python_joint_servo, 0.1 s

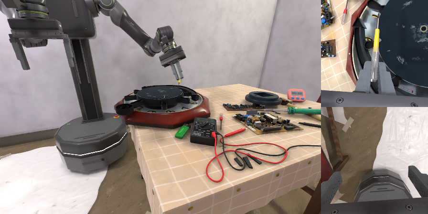R joints 55 -18 62 -6 -114 24, 599 26 766, 0 0 -100, 0 -100 0, 110. L joints 11 43 93 33 -75 150, 548 495 682, 48 15 -87, -48 -78 -40, 10. Torso joints 561. Camera 1150 207 795, -89 28 -36, 32 95 -3
right.servo_j([0.962, -0.318, 1.077, -0.099, -1.998, 0.418])
right.gripper.move(0.110)
left.servo_j([0.185, 0.757, 1.629, 0.570, -1.302, 2.614])
left.gripper.move(0.010)
torso.move(0.561)

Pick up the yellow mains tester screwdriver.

right.servo_j([0.963, -0.318, 1.079, -0.099, -1.999, 0.418])
left.servo_j([0.126, 0.767, 1.704, 0.597, -1.298, 2.647])
left.gripper.move(0.008)
